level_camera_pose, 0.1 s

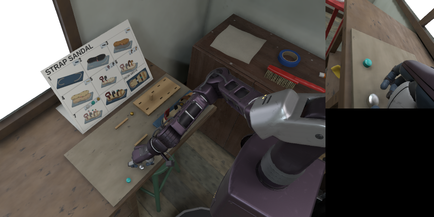R -49 936 405, 0 100 0, -99 0 -16, 17, tips 14 19 90, 14 61 91, 5 36 62, -8 34 56, -18 33 50. Base. Camera 960, 3 81 58, 100 -3 0
R488734351500600500401500484017t500500500i500500500m500500500r500500500l500500500 B500500500

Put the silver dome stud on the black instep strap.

R488737352
